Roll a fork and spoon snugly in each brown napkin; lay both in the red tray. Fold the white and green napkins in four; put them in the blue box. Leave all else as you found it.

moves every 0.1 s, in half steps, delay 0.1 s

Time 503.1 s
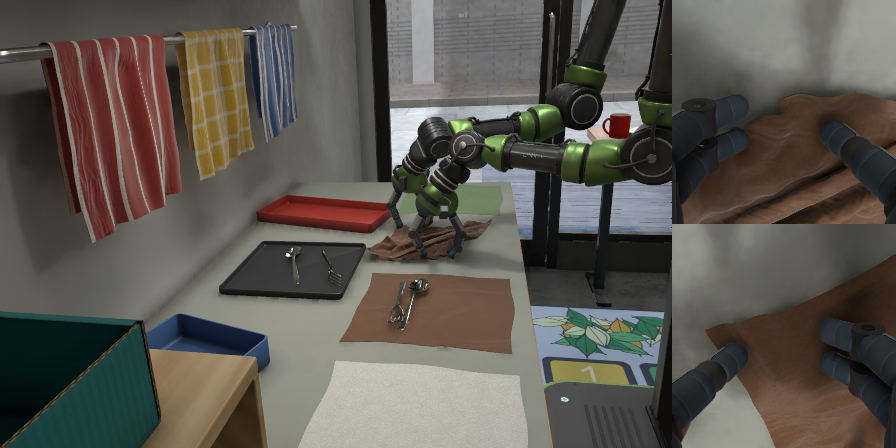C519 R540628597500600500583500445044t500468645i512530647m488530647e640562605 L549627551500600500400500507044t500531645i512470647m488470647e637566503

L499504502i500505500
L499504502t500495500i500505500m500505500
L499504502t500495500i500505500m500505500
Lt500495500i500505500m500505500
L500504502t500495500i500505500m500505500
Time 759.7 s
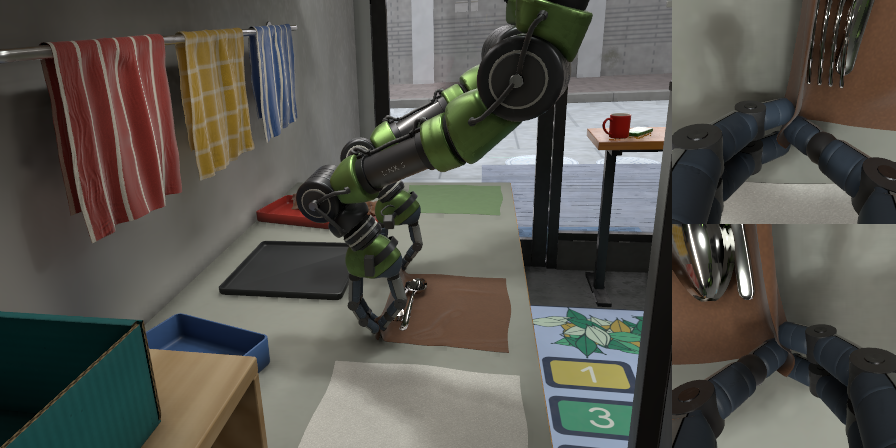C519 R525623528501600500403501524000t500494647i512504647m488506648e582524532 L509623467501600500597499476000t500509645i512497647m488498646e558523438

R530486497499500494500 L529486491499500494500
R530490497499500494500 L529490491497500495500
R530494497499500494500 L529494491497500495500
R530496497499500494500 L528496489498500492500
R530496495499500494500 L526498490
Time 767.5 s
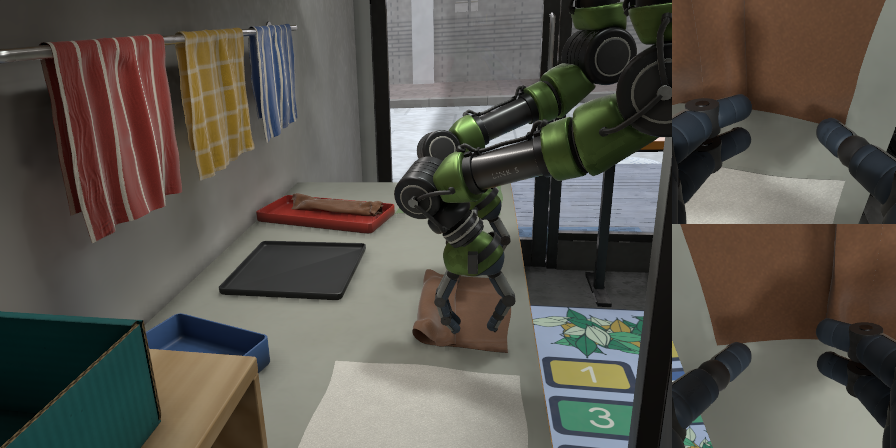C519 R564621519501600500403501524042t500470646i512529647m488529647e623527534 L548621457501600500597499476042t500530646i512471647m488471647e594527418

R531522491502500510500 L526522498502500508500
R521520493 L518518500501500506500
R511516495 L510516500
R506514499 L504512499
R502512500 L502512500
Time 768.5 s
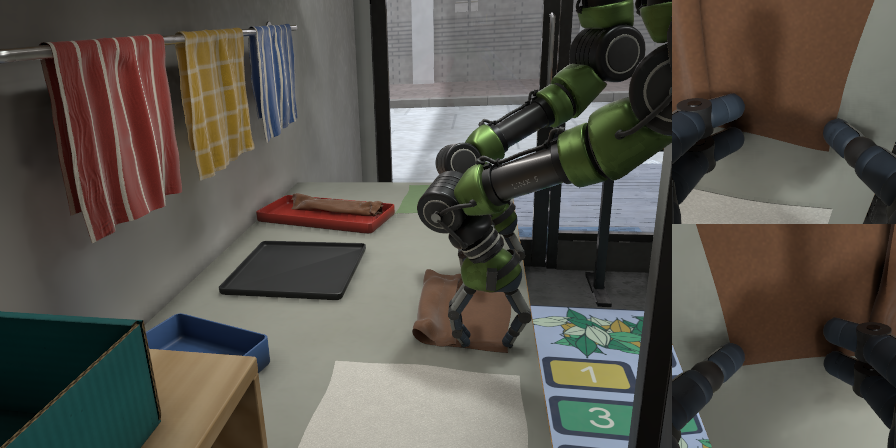C519 R569627517496600501403496524049t500466645i512533647m488533647e626526535 L552627457496600501597504476049t500534646i512467647m488467647e596526415

hold
Lt500501500
hold
Rt500504500i500496500m500496500 Lt500496500i500504500m500505500
R498502500t500505500i500495500m500495500 L498502500t500495500i500505500
R496502501i500495500 L496502501i500505500m500506500
R492502502t500505500i500495500m500495500 L492502502t500495500i500505500m500506500
R490502502t500505500i500495500m500495500 L490502502t500495500i500505500m500506500
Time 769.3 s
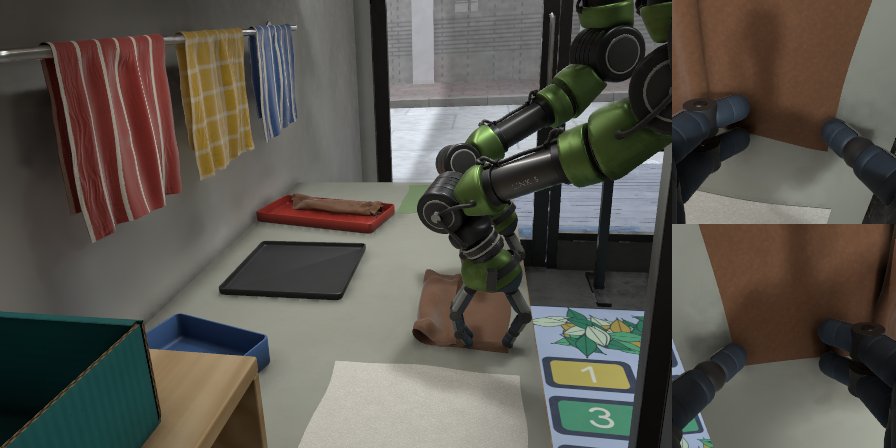C519 R569627517496600501403496524043t500468645i512529647m488529647e626526535 L553627457496600501597504476043t500532646i512471647m488472647e595526415

R488502503i500495500m500495500 L488502503t500495500i500505500m500506500
R488502503t500505500i500495500m500495500 L488502503t500495500i500505500m500506500
R490502502t500505500i500495500m500495500 L490502502t500495500i500505500m500506500
R490502502t500505500i500495500m500495500 L490502502t500495500i500505500m500506500
R490502502t500505500i500495500m500495500 L490502502t500494500i500505500m500506500
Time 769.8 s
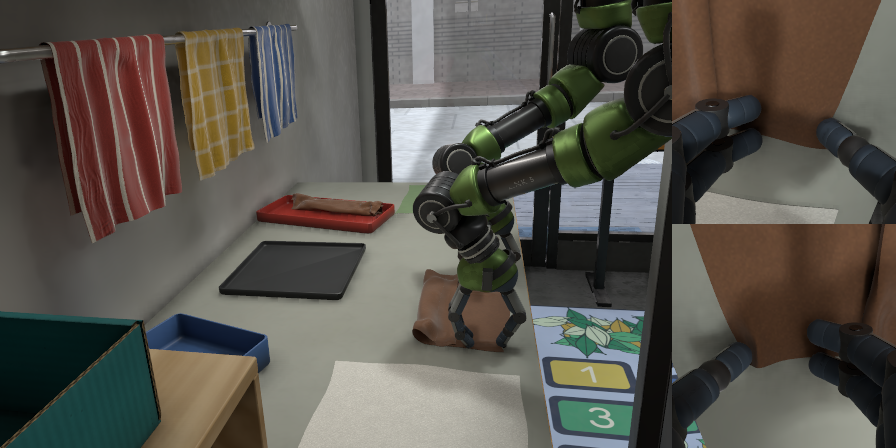C519 R567627518496600501403496524034t500471646i512522647m488522647e625527535 L551627457497600501597504476033t500529646i512478647m488480647e595527416

R490502502t500505500i500495500m500495500 L490502502i500505500m500506500
R490502502t500506500i500495500m500495500 L490502502t500494500i500505500m500506500
R490502502i500495500m500495500 L490502502t500494500i500505500m500506500
R490502502t500506500i500495500m500495500 L491502504t500494500i500505500m500506500
R490502502t500506500i500495500m500495500 L491504504t500493500i500505500m500506500
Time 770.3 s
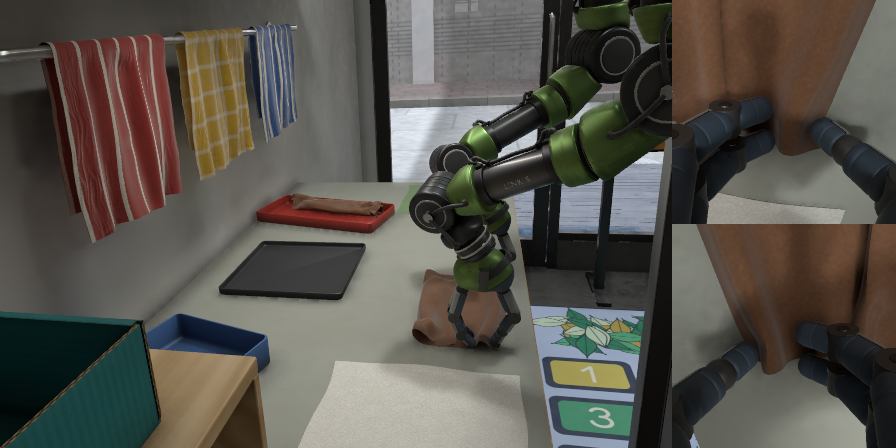C519 R566627518497600501403496524023t500476646i512515647m488515647e623527534 L550627458497600501597504476021t500525646i512485647m488488647e594527417

R490502502t500506500i500495500m500495500 L488504503t500493500i500505500m500506500
R488502503t500507499i500495500m500495500 L488504503t500493499i500506500m500506500
R488502501t500507499i500495500m500495500 L486504503t500492499i500506500m500506500
R488502501t500507499i500495500m500495500 L488504503t500492499i500506500
Rt500505500i500494500m500495500 Lt500493499i500506499m500504499
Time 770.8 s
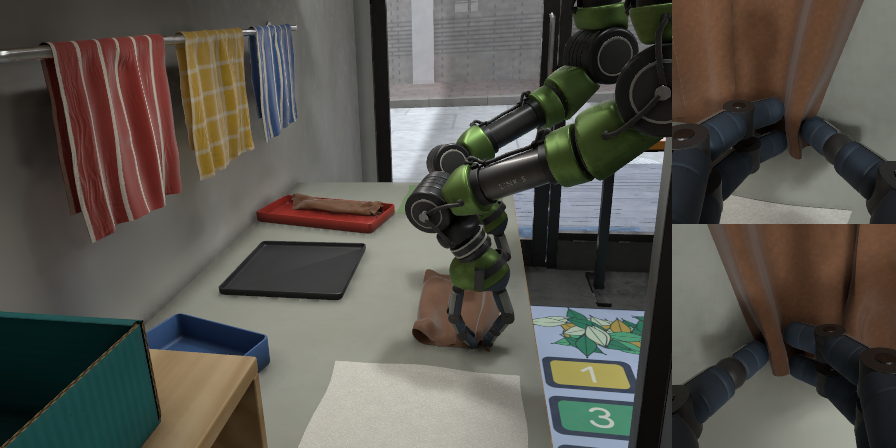C519 R564627519496600501403496524011t500481646i512509647m488509647e622527534 L548627458497600501597504476009t500520646i512491647m488496647e592527418

Rt500505500i500494500m500495500 Lt500494499i500506499
Rt500505500i500495500m500495500 Lt500494500
Rt500505500m500496500 Li500503500
Rt500505500 Lt500495500
Rt500506499 Lt500493499
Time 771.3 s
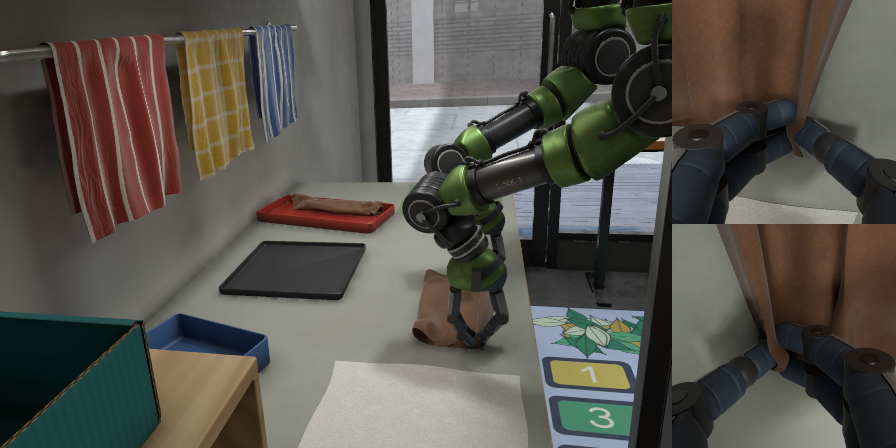C519 R563627519496600501403496524000t500489646i512503647m488503647e621527534 L547627458496600501597504476000t500513646i512499647m488499647e592527418

Rt500504499i500497499 Lt500493499
Rt500507497i500493497m500493497 Lt500492499
Rt500511495i500490495m500490495 Lt500495498i500503499m500503499
Rt500515493i500487494m500487494 Lt500490496i500507497m500507497
R499496502 L494498501t500485493i500511495m500511495
R495484503i500487494 L492486500t500484492i500512494m500512494
R491474504500500498500 L492474500500500500500
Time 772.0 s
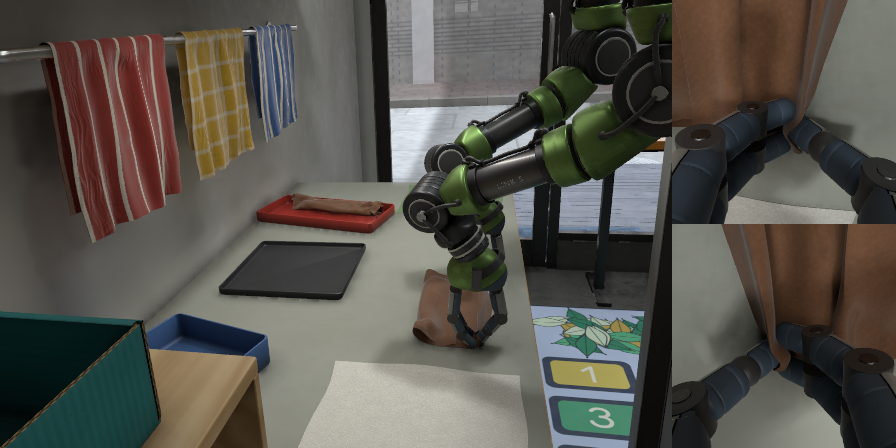C519 R563627519496600501403496524000t500490646i512502648m488502647e622527534 L547627459496600501597504476000t500511647i512498647m488498647e592527418

R487466505 L491466498
R485466506 L490466500
R483468506500500502500 L486470501
R481472507 L480472503500500502500
R481474507501500504500 L478472503501500504500
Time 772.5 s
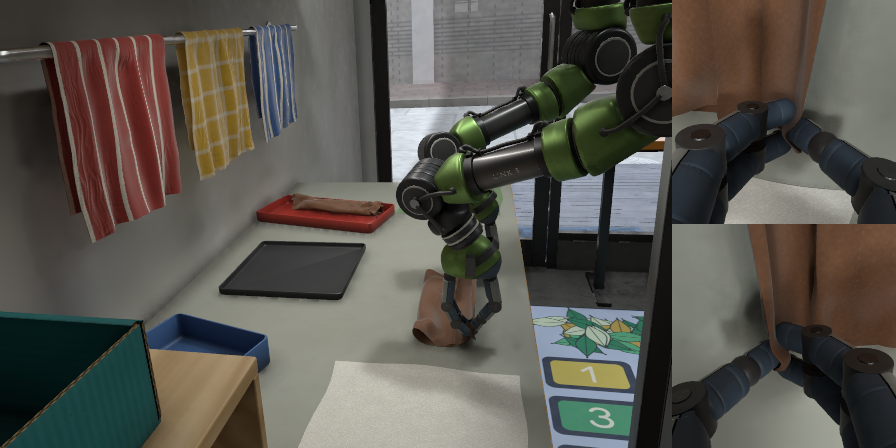C519 R560621520496600501403496524000t500490646i512502648m488502647e622527534 L545621459496600501597504477000t500510646i512498647m488499647e593527418

R479474507501500504500 L478474503
R479474507501500504500 L478474503501500504500
R477476507501500504500 L476476504501500504500
R475478508 L474478504
R474482510 L472480503
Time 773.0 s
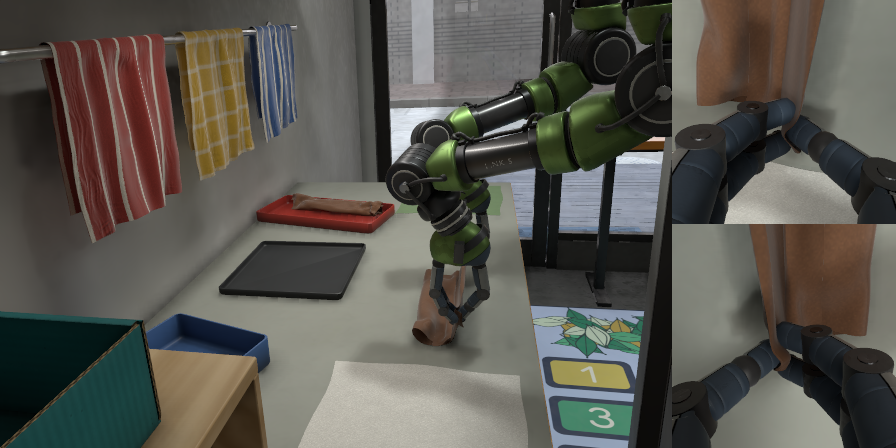C519 R556616521494600501403494524000t500490646i512502648m488502647e621527533 L540616460494600502597506477000t500510646i512498647m488499647e593527419

R472484511502500501500 L470482503500502502500
R472484511 L470484503
R470484511503500503500 L470484503499500504500
R474486510 L470486503
R476488510 L474490504
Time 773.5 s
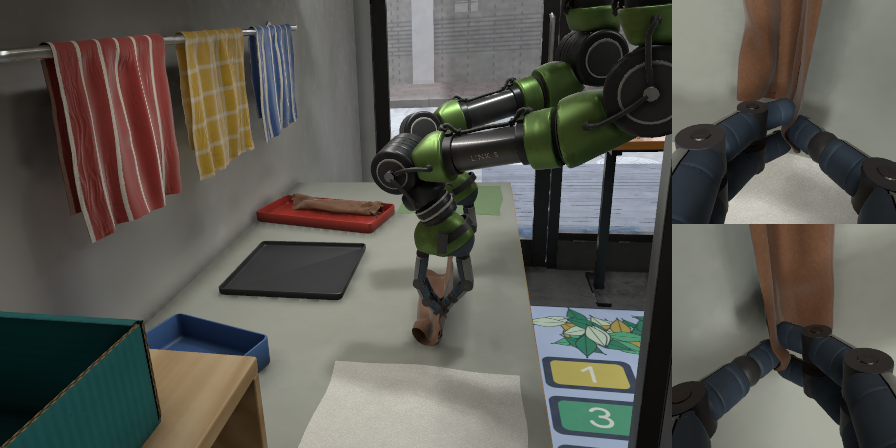C519 R549612523492600502403492524000t500490646i512502648m488502647e618527533 L533612461493600503597508476000t500510646i512498647m488499647e590527421

R475492508500500500500 L474492504
R475494508 L476494504
R477494507 L476494504
R477494507 L476496504
R481494507 L480496503
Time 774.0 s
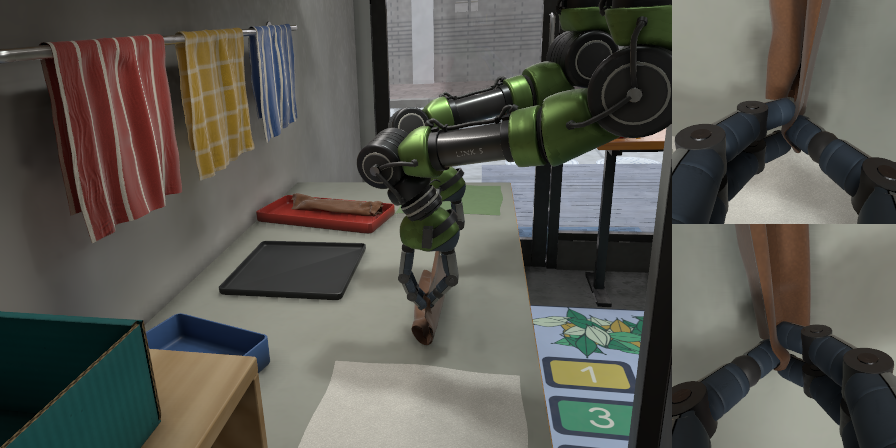C519 R543611524492600502403491524000t500490646i512502648m488502647e613528532 L528610462492600502597509476000t500510646i512498647m488499647e586528423

hold
hold
hold
hold
hold
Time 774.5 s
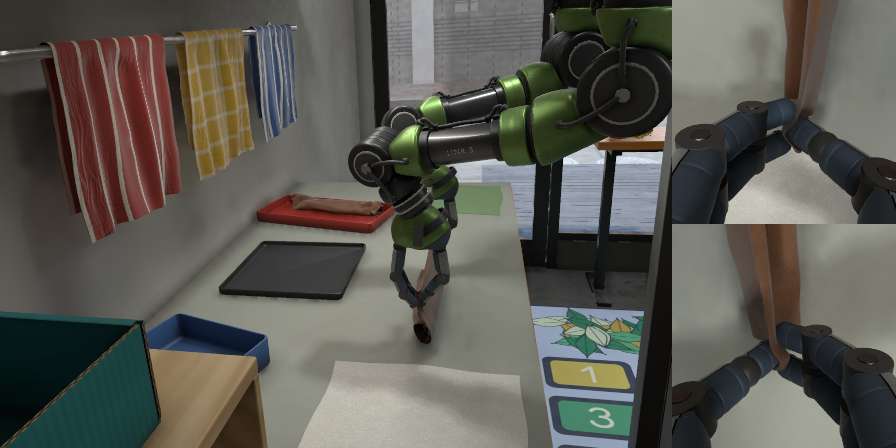C519 R541610525492600502403491524000t500490646i512502648m488502647e611528532 L525610463492600502597509476000t500510646i512498647m488499647e584528424

hold
hold
hold
hold
hold
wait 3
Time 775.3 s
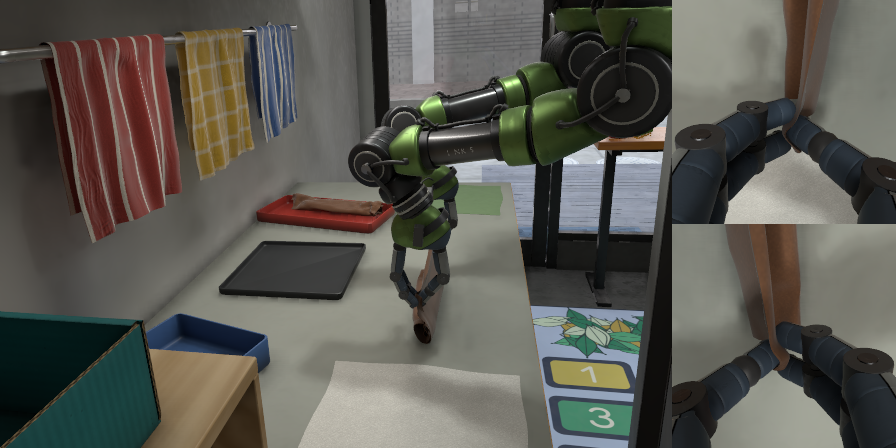C519 R541610525492600502403491524000t500490646i512502648m488502647e611528532 L525610463492600502597509476000t500510646i512498647m488499647e584528424

hold
hold
hold
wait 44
R491506506 L492504500500500498500
R480512509500500498500 L482510500
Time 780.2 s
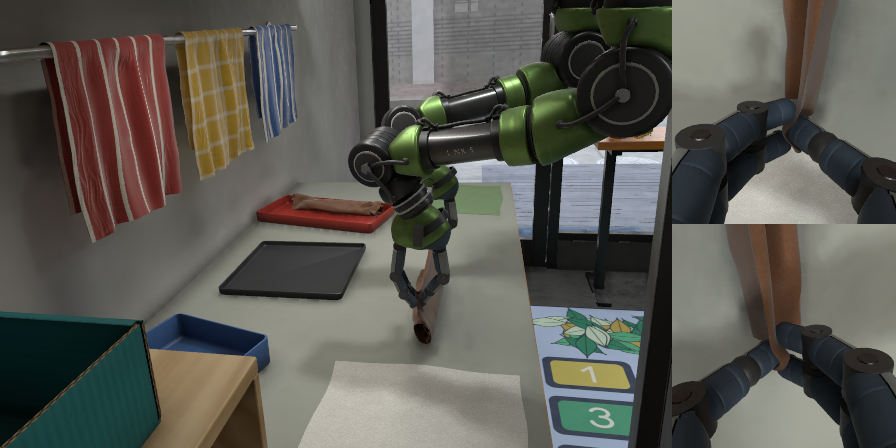C519 R541610525492600502403491524000t500490646i512502648m488502647e611528532 L525610463492600502597509476000t500510646i512498647m488499647e584528424

R472516511 L474516502500500498500
R469518509 L472518504
R473518508501500498500 L476518504500500498500
R479520507 L482520502
R485520506 L485520499
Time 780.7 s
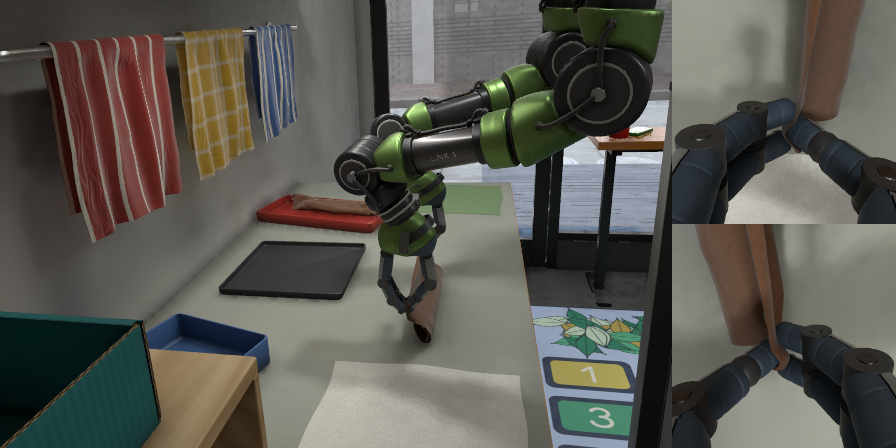C519 R535613527493600502403493524000t500490646i512502648m488502647e604527532 L520613464493600503597507476000t500510646i512498647m488499647e579528427

R487520505 L489520498
R487520505 L490520500
R487520507 L488520501
R489520507500500502500 L490522500499500502500
R493522506 L494522499
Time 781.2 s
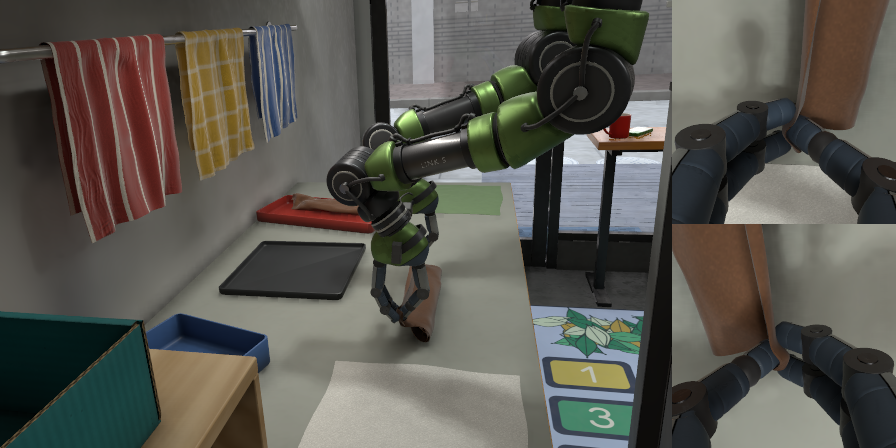C519 R532617527493600502403493524000t500490646i512502648m488502647e598527532 L517617465493600503597507477000t500510646i512498647m488499647e574527430

R497522503501500504500 L496522499501500504500
R499520502501500504500 L500520498501500504500
R499520502501500506500 L499520496501500504500
R499520502 L499520496501500504500
hold
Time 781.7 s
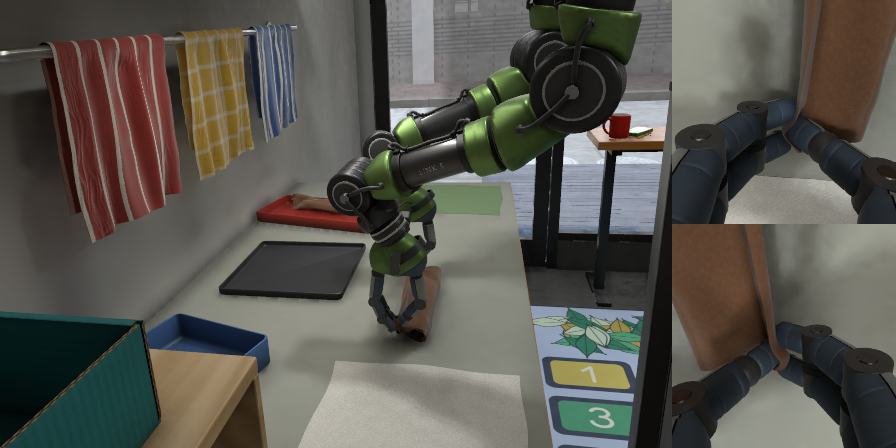C519 R530622528491600502403491524000t500490646i512502648m488502647e596527532 L516622465491600503597509477000t500510646i512498647m488499647e572527431

L500508498
hold
R503502503
hold
hold
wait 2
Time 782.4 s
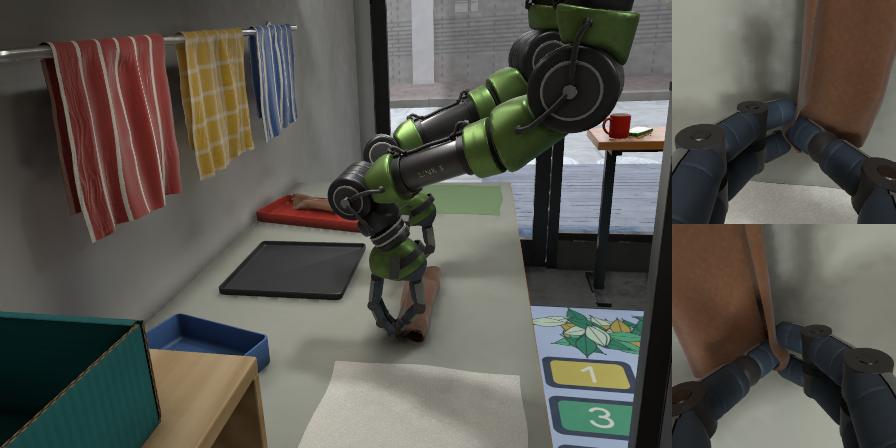C519 R530623528490599502403490524000t500490646i512502648m488502647e595527532 L516623465490599503597510477000t500510646i512498647m488499647e572527431

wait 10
R503504503 L501506498
R503510503 L501510498
R501514504 L500514498
R501516504t500514493i500488494 L500516498t500485493
R497512505t500510495i500492496m500493496 L494512499499500502500t500489495i500507496m500506496
R493506506500500502500t500505498i500500498m500500498 L490508500t500494498i500499498m500499498
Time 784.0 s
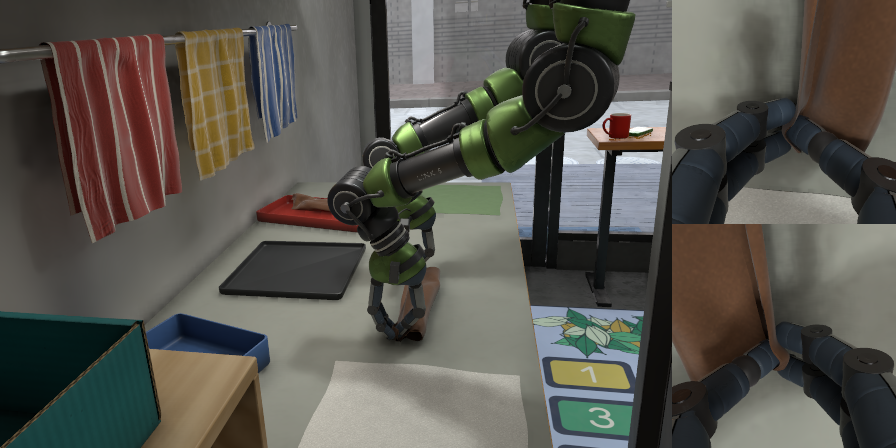C519 R530626528490599502403490524000t500490646i512502648m488502647e594526532 L515626466490599503597510477000t500510646i512498647m488499647e571527432

R489502507t500496499i500510499m500511499 L488502501t500504499i500489499m500489499
R487502505t500501500i500506499m500507499 L488502501500500502500t500500499i500494500m500493500
R485500506503500503500t500492500i500513499m500514499 L486500501t500509500i500487500m500486500
R486500503t500496500i500506500m500506500 L486500503t500504500i500494500m500494500
R486500503t500492500i500508500m500508500 L485498506500500502500t500507500i500492500m500492500
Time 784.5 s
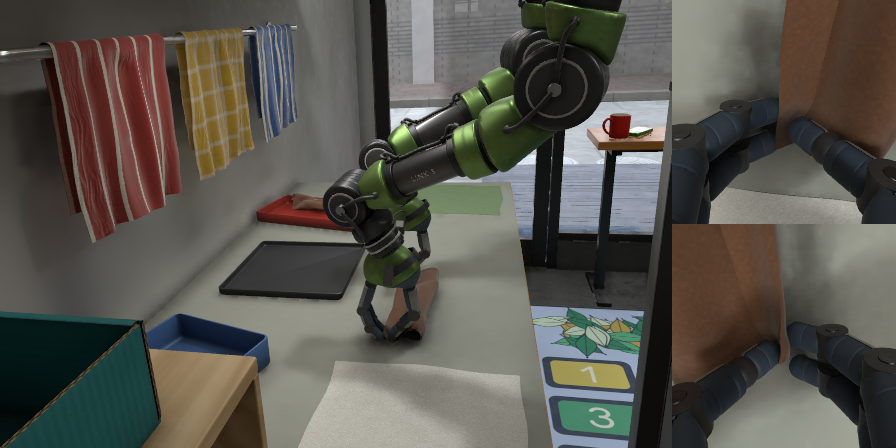C519 R527626529489599503404488524008t500487645i512512646m488512646e591526532 L513626466489599503597511477009t500514645i512488647m488488646e568526433

R486500501t500496500m500503500 L487500505i500496500m500497500
R484498504t500495500i500505500m500505500 L486500503t500505500i500495500m500496500
R484498504t500496500i500504500m500504500 L484500504t500504500i500496500m500496500
R486498503t500496500i500504500 L484498504t500504500i500496500m500496500
R486498503t500496500i500504500m500504500 L484496504t500504500i500496500m500495500
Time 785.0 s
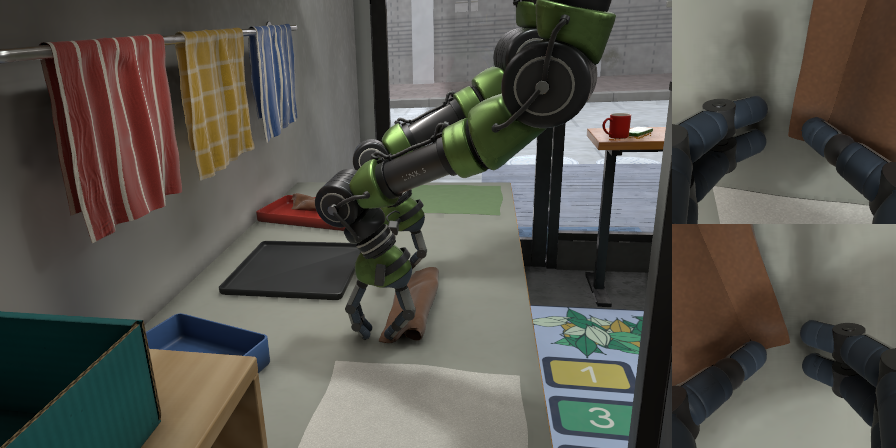C519 R524627530488599504404488524023t500480645i512519646m488519646e588525532 L509627467488599503597512477022t500520645i512481647m488481646e565525434

R488488503498500499500t500497500 L488488503500500498500
R494478501499500496500t500496500i500504500m500505500 L494478501t500504500i500496500m500495500
R506470499499500494500t500496500i500504500m500505500 L506470499499500496500t500504500i500496500
R518466496499500494500t500496500i500504500 L518466496499500494500t500504500i500495500m500496500
R527466494499500494500t500495500i500505500m500505500 L525466494499500494500t500505500i500495500m500495500
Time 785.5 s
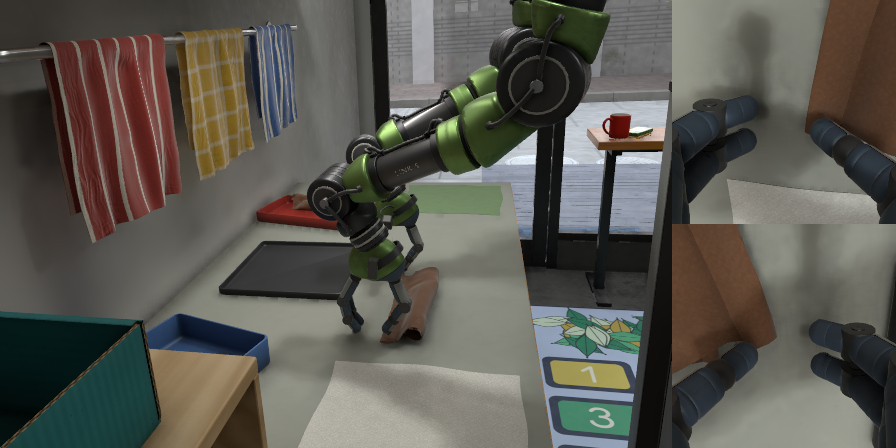C519 R522623530491600503403490524034t500474645i512524646m488525646e586525532 L508623467490599503597510477033t500526645i512475647m488475646e564525435

R531468493499500494500t500496500i500504500 L529468493499500494500i500496500
R537476491t500496500i500505500m500505500 L533476492t500504500i500496500m500496500
R543486490t500496500i500504500 L537486491499500496500t500504500i500496500m500496500
R547494489500500498500t500496500i500504500m500504500 L541494490t500504500i500496500m500496500
R547496489t500496500i500504500m500504500 L543496490t500504500i500496500m500496500
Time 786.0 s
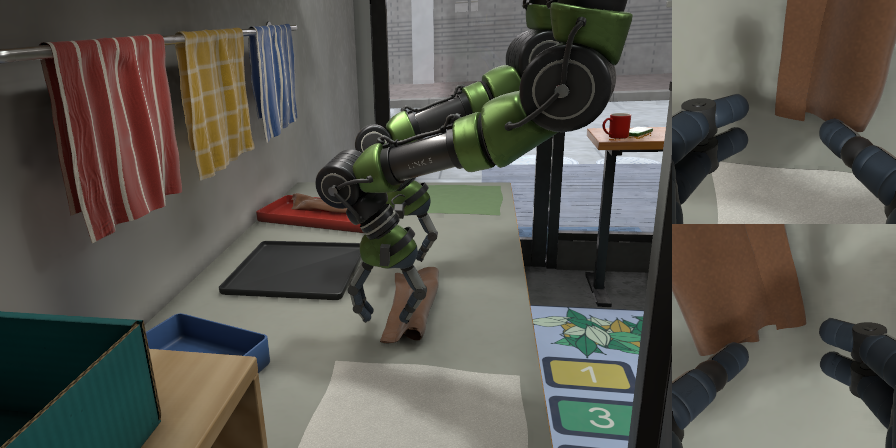C519 R529618529493600502403493524045t500468645i512531646m488531646e594526532 L514618466493600502597507477045t500532645i512469647m488469646e570526432

R547496489500500498500t500496500i500504500m500504500 L543496490500500498500t500504500i500496500m500496500
R545496489500500498500 L541496490
R533498492 L529498493500500498500
hold
hold
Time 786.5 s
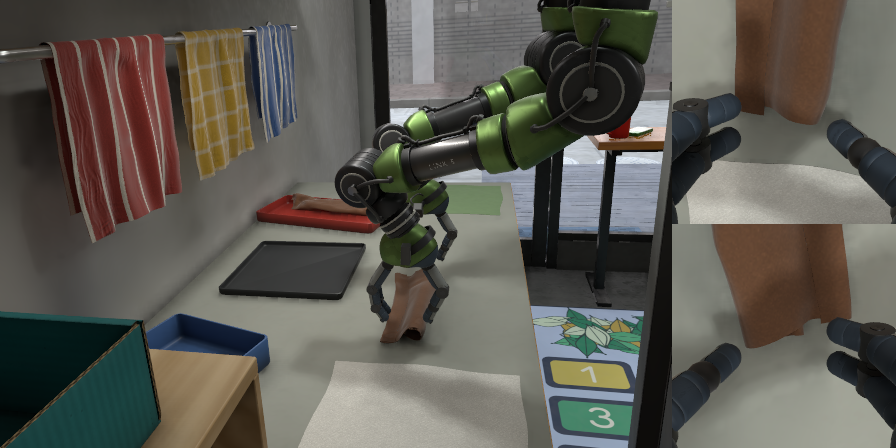C519 R538618526495600502403494524054t500464645i512534646m488534646e603527532 L521618464495600502597506477053t500536645i512465647m488465646e577527429

hold
hold
hold
R503510497i500501500 L506510501i500499500
R503522495t500499500m500501500 L510522500t500501500m500499500
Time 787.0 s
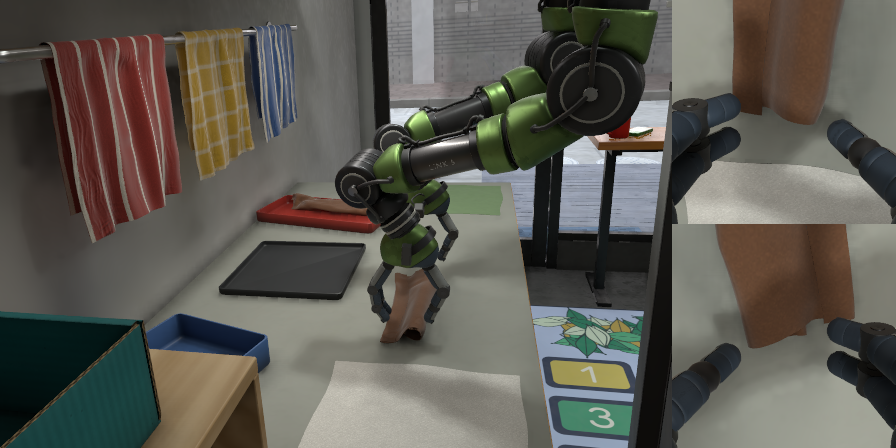C519 R538618526495600502403495524054t500464645i512535646m488535646e603527532 L522618464495600502597505477054t500536645i512465647m488465646e577527428

R502530491 L513530501
R500532492i500501500 L511532502
R501526494 L507526503
R501520498 L504520501
R502514500 L502514500
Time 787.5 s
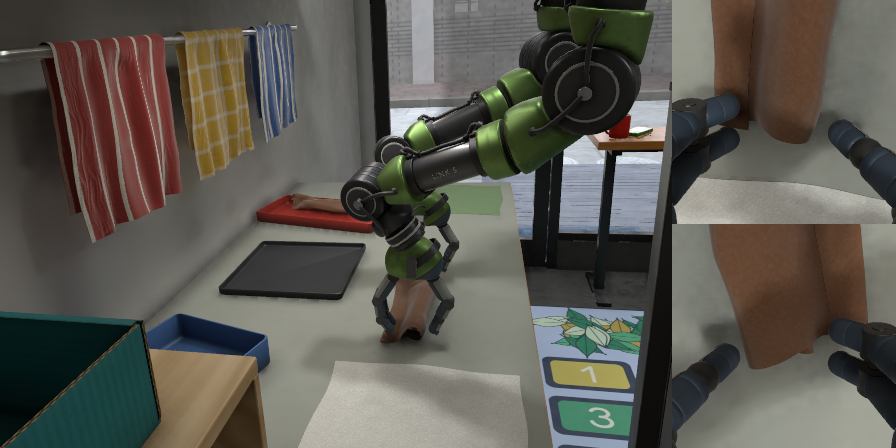C519 R538624525495600502403495524055t500463645i512536646m488535646e600527532 L523624464495600502597505477055t500537645i512465647m488465646e576527429

R502510500 L502512500
R502510500 L502510500
R502510500 L502510500
L502506500
hold
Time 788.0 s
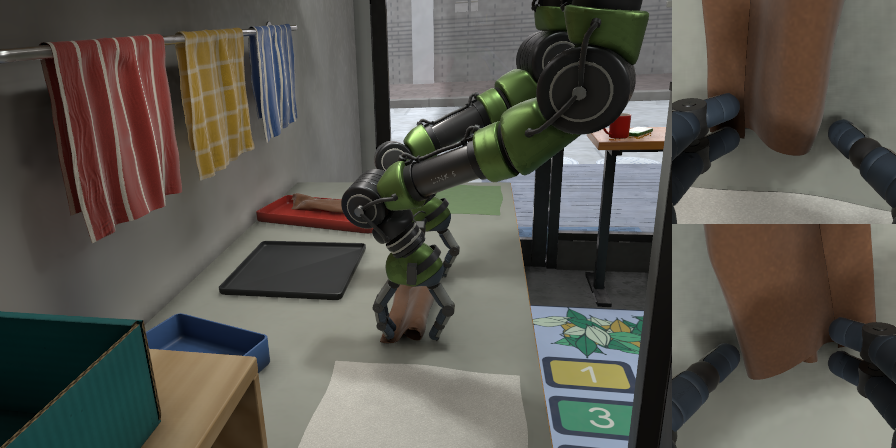C519 R538626525495600502403495524055t500463645i512536646m488535646e599527531 L523626464495600502597505477055t500537645i512465647m488465646e574527430

hold
R502500500
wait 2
Rt500505500i500495500m500496500 Lt500495500i500505500m500505500
hold
Rt500505500m500496500 Li500505500
Rt500505500i500495500m500496500 Lt500495500i500505500m500505500
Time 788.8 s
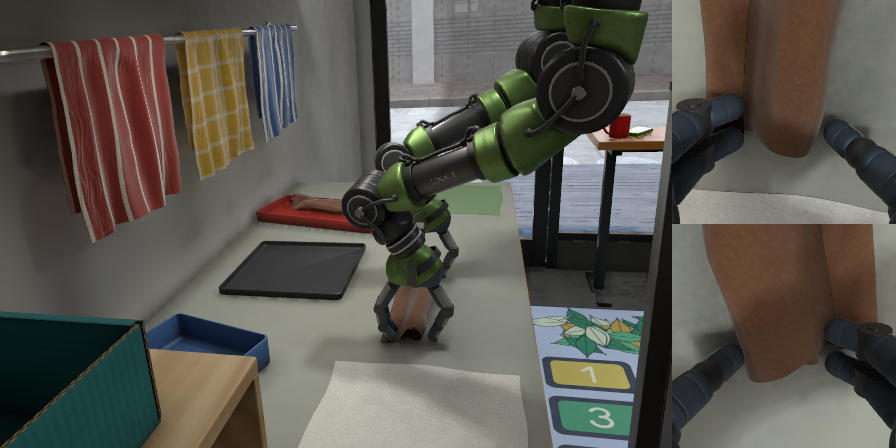C519 R538627525495600502403495524049t500467645i512532646m488532646e599527531 L523627464495600502597505477048t500533645i512468647m488468646e574527430

Rt500505500i500495500m500496500 Lt500495500i500505500m500505500
Rt500505500i500495500m500496500 Li500505500
Rt500505500i500495500m500496500 Lt500495500i500505500m500505500
Rt500505500i500495500m500496500 L502500500t500495500i500505500m500505500
Rt500505500i500495500m500496500 Li500505500
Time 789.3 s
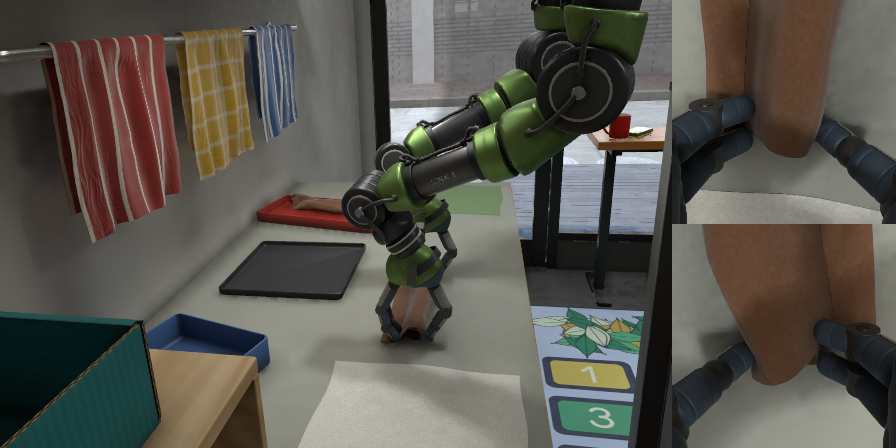C519 R538627525495600502403495524036t500474645i512526646m488527646e599527531 L523627464495600502597505477035t500527645i512475647m488474646e574527430

Rt500505500i500495500m500496500 Lt500496500i500505500m500505500
Rt500505500i500495500m500496500 Lt500496500i500505500m500504500
Rt500505500i500495500m500496500 Lt500496500i500505500m500504500
Rt500505500i500495500m500496500 Lt500496500i500505500m500504500
Rt500505500i500495500m500496500 Lt500496500i500505500m500504500
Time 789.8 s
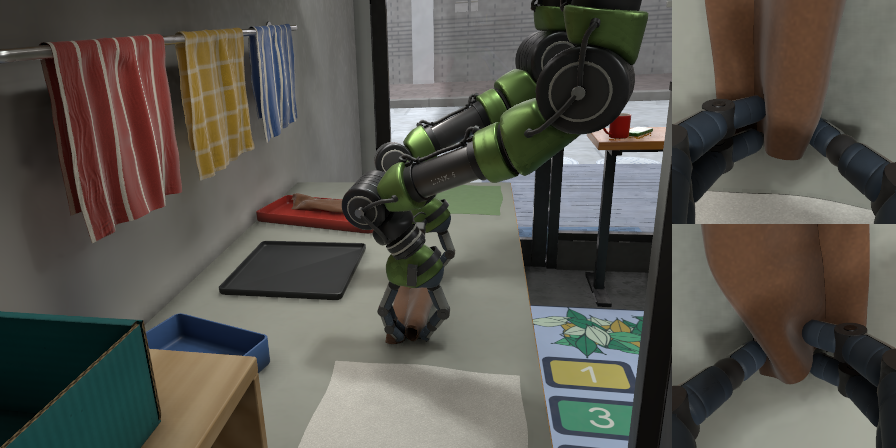C519 R538627525495600502403495524023t500481645i512519646m488522646e599527531 L524627464495600502597505477023t500521645i512482647m488480646e574527430

Rt500505500i500495500m500496500 Lt500496500i500505500m500504500
Rt500505500i500495500m500496500 Lt500496500i500505500m500504500
Rt500505500i500495500m500496501 Lt500496500i500505500m500504500
Rt500505500i500495500m500496501 Lt500496500i500505500m500504500
Rt500505500i500495500m500496500 Lt500496500i500506500m500505500
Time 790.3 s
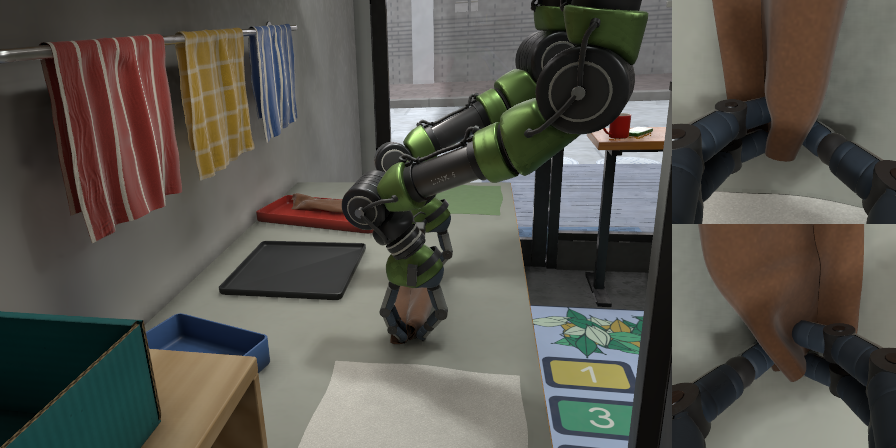C519 R538627525495600502403495524010t500488646i512513647m488516647e599527531 L524627464495600502597505477011t500515645i512488647m488486646e574527430

Rt500505500i500494500m500494500 Lt500496500i500506500m500505500
Rt500506500i500494500m500494500 Lt500496500i500506499m500505500
Rt500506500i500494500m500495500 Lt500496500i500506499m500505500
Rt500506499i500493499m500494499 Lt500495500i500506499m500505500
Rt500502499i500492498m500493499 Lt500495500i500505500m500505500
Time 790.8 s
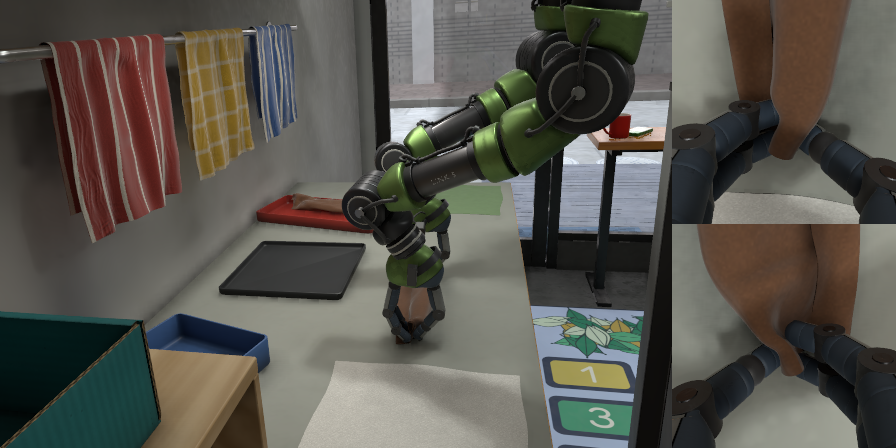C519 R538626525495600502403495524000t500493647i512509648m488511647e599527531 L524627464495600502597505477000t500510645i512495647m488492647e574527430

Ri500496498 Lt500495500i500505500m500505500
Rm500493499 Lt500494499m500505500
Rm500493499 Lt500497498i500504498m500501499
Rm500493499 Lt500492496i500508496m500504498
Rt500506497i500495498m500496498 Lt500489495i500511495m500506497
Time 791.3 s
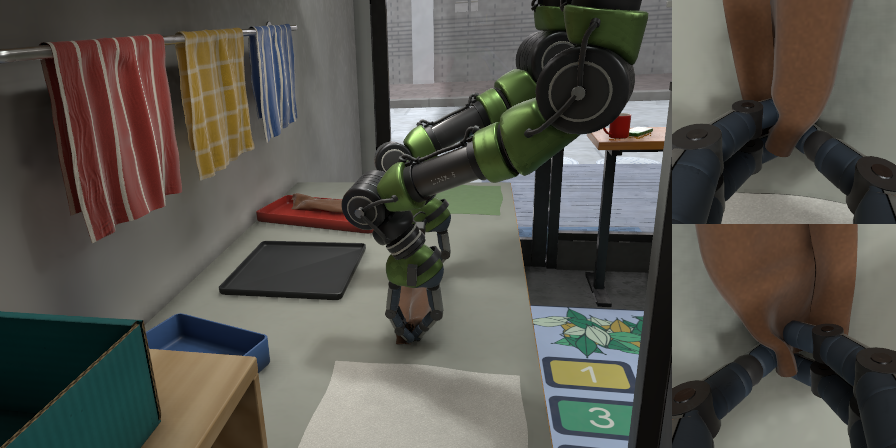C519 R538626525495600502403495524000t500491647i512508648m488506648e599527531 L523627464495600502597505477000t500508646i512495648m488497647e574527430

Rt500510496i500492497m500494497 Lt500487495i500513495m500508497
Rt500514494i500489496m500491495 Lt500488495
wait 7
R504502501
L504500499
hold
hold
hold
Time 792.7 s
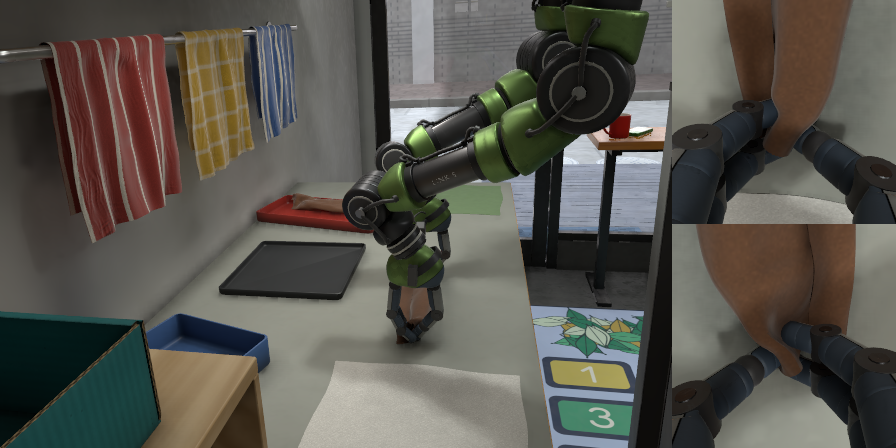C519 R538626525495600502403494524000t500492646i512507648m488506647e599527531 L524627464495600502597505477000t500507646i512495649m488499646e574527430

hold
R504502499
hold
hold
hold
L504500499
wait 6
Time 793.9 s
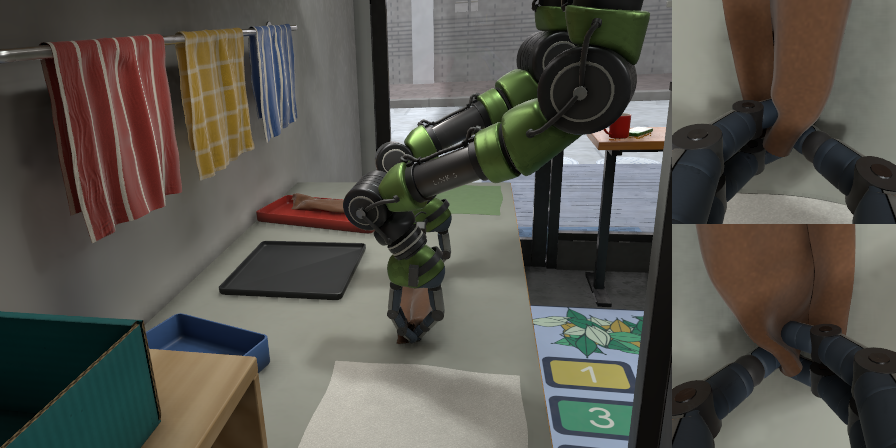C519 R538626525495600502403494524000t500492646i512507648m488506647e599527531 L524627464495600502597505477000t500507646i512495649m488499646e575527430

hold
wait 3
R504496501 L502494500
R504490501500500502500 L500486500500502502500
R504484501 L500482500501500504500
R502480501501500504500i500491496 L500480500501500506500
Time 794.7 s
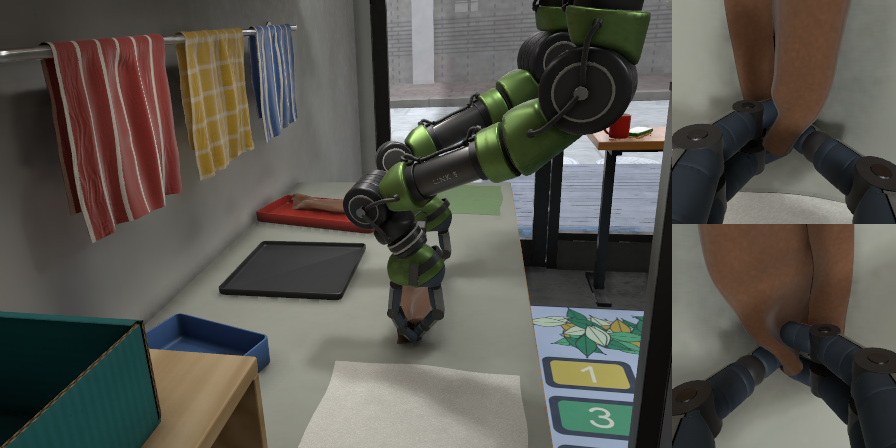C519 R538626525495600502403494524000t500493646i512506647m488506647e600527531 L524626464495600502597505476000t500507646i512495649m488499646e575527430

R502480501501500504500 L502478500
R502478501501500506500 L501478498501500504500
R502476500501500506500 L501474498501500506500
R502472500502500508500 L501472498502500508500
R502470500502500510500 L500468500502500510500
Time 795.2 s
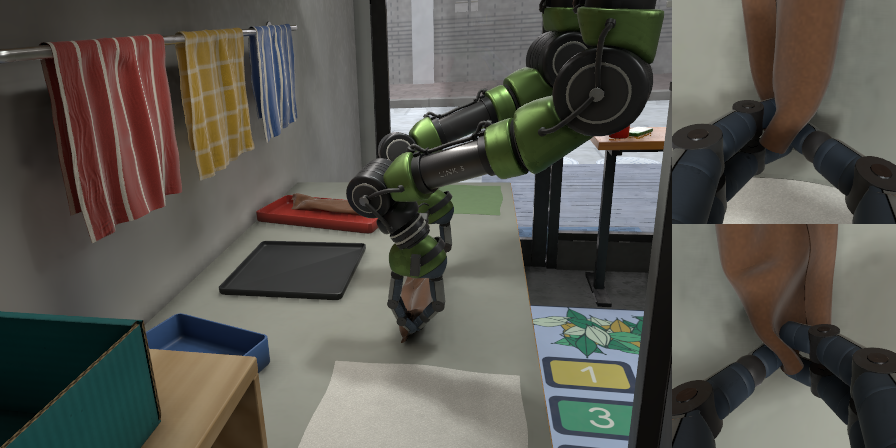C519 R539622525492600502403491524000t500493646i512506647m488506647e604528532 L524622464492600502597508476000t500507646i512495649m488499646e579528427

R502468500503500512500 L502468500502500510500
R504466501502500510500 L502466500503500512500
R504466499502500510500 L504466499503500512500
R504466499502500510500 L501466498502500510500
R504468499502500510500 L501468498502500510500
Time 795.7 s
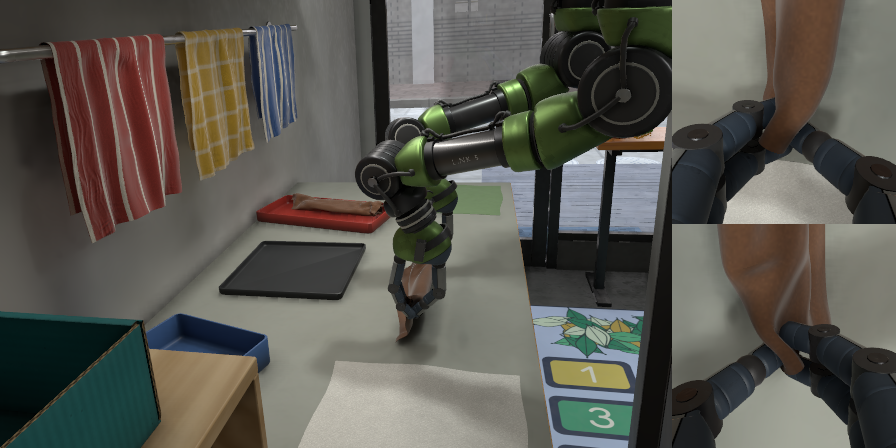C519 R539616525485599504404485524000t500493646i512506647m488506647e611528532 L524616464485599504596515477000t500507646i512495649m488499646e585528424

R504478499502500508500 L502478500
R502488500 L502488500
hold
hold
hold
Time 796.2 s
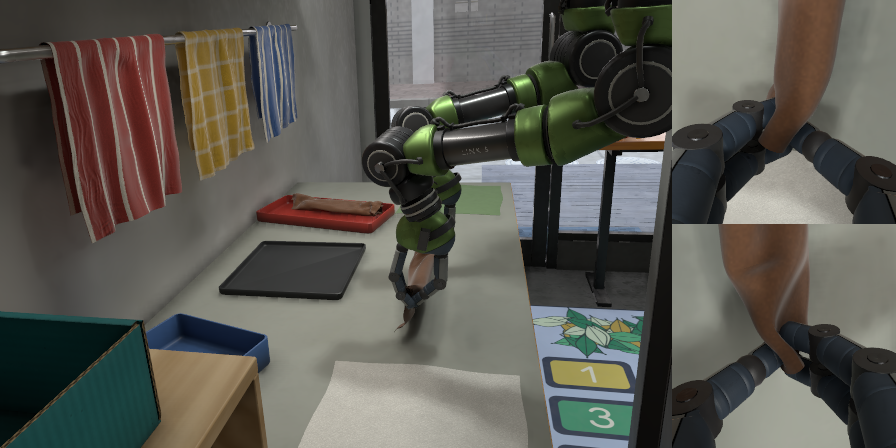C519 R539611525480598505405479524000t500493646i512506647m488506647e615528532 L524611464480598505595520477000t500507646i512495649m488499646e588528422

hold
hold
hold
hold
hold
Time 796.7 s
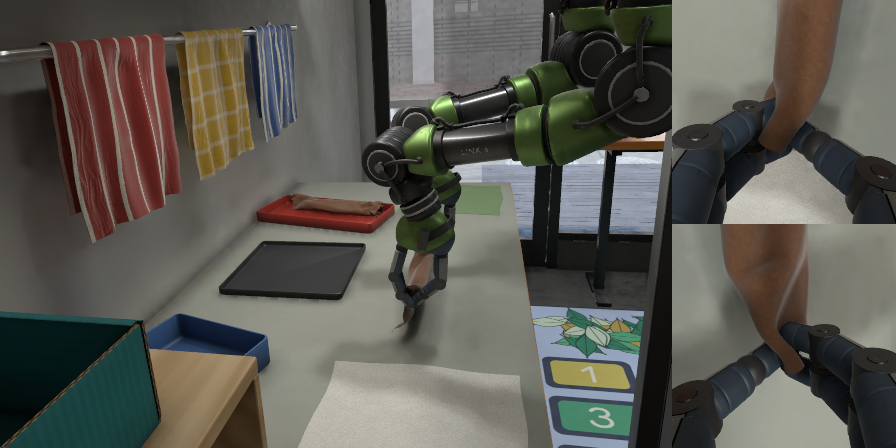C519 R539611525480598505405479524000t500493646i512506647m488506647e615528532 L524611464480598505595520477000t500507646i512495649m488499646e588528422

hold
hold
hold
hold
hold
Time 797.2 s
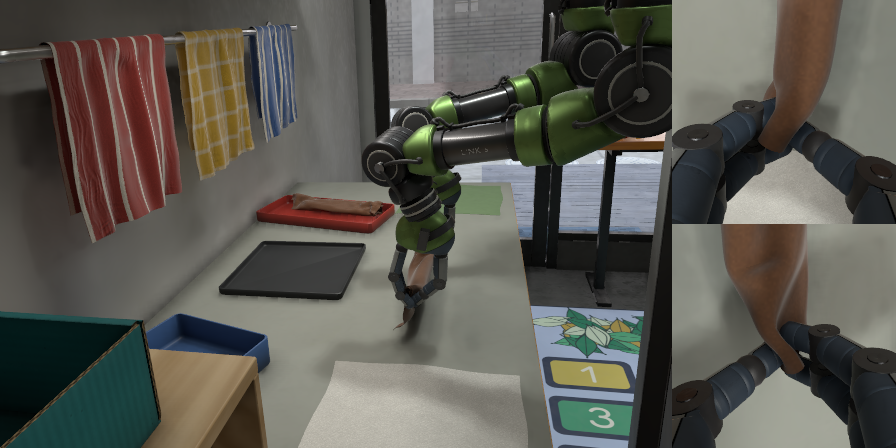C519 R539611525480598505405479524000t500493646i512506647m488506647e615528532 L524611464480598505595520477000t500507646i512495649m488499646e588528422

hold
hold
hold
hold
hold
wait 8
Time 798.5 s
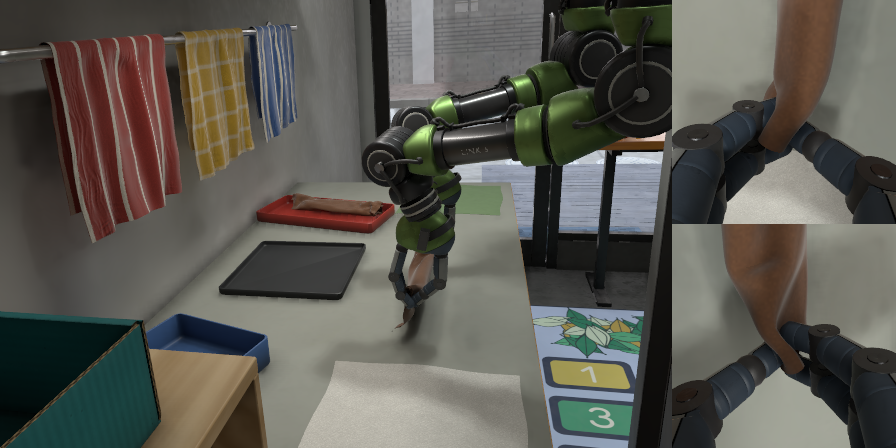C519 R539611525480598505405479524000t500493646i512506647m488506647e615528532 L524611464480598505595520477000t500507646i512495649m488499646e588528422

hold
hold
hold
hold
hold
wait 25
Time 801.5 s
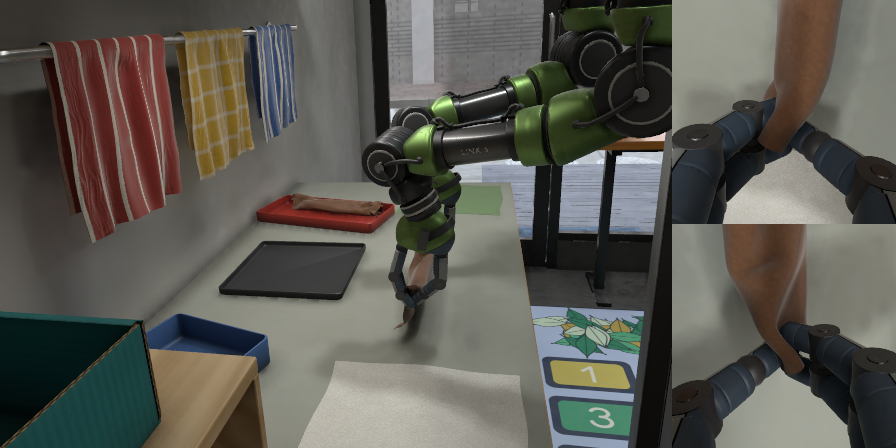C519 R539611525480598505405479524000t500493646i512506647m488506647e615528532 L524611464480598505595520477000t500507646i512495649m488499646e588528422

R502488501500500502500 L502490500500500502500
R502480501501500504500 L502480500501500504500
R502472500501500506500 L502472500501500506500
R502470500501500506500 L504470499501500506500
R502468500501500506500 L504468499501500506500
R502470500501500506500 L504470499501500506500
